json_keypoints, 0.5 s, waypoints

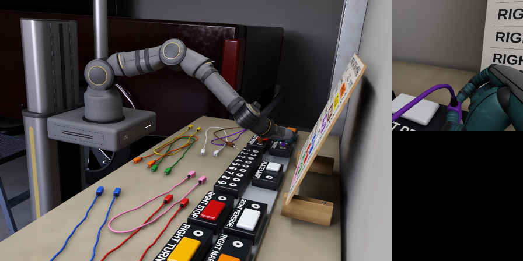R 677 164 60, 1 75 -66, 100 2 4, 4, tips 14 26 91, 15 48 93, 5 37 53. Base. Camera 783 -1014 432, -33 90 -29, 93 36 6
{"arm": {"points": [675.3, 73.2, 138.7, 664.7, 163.5, 59.4, 688.5, 164.0, 60.5], "thumb": [14.1, 26.4, 90.6], "index": [15.1, 48.2, 93.0], "middle": [5.4, 37.4, 52.9]}, "base": [0.0, 0.0, 0.000]}

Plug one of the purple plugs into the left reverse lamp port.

{"arm": {"points": [675.5, 73.4, 126.8, 666.7, 163.6, 47.5, 686.6, 164.0, 48.3], "thumb": [16.8, 46.5, 79.2], "index": [20.1, 28.4, 78.1], "middle": [5.4, 37.4, 52.8]}, "base": [0.0, 0.1, 0.000]}
